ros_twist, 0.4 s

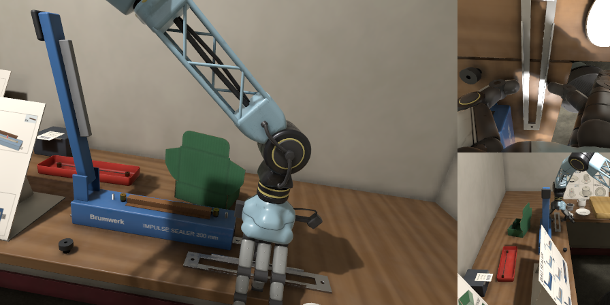R 686 -237 7, 0 1 -100, -95 -32 0, 51, tips 0 -38 160, 30 122 159, 0 36 162, -30 122 159. Camera 201 -344 437, 87 36 -34, 43 -90 12

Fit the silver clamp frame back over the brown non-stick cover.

twist: {linear: {x: -0.001, y: -0.003, z: 0.006}, angular: {x: 0.00, y: 0.00, z: 0.00}}
gripper: {position: 0.043}
thumb: {thumb_x: 0.000, thumb_y: 0.012, thumb_z: -0.004}
index: {index_x: 0.000, index_y: -0.009, index_z: 0.007}
middle: {middle_x: 0.000, middle_y: -0.017, middle_z: -0.002}
ring: {ring_x: 0.000, ring_y: -0.007, ring_z: 0.004}
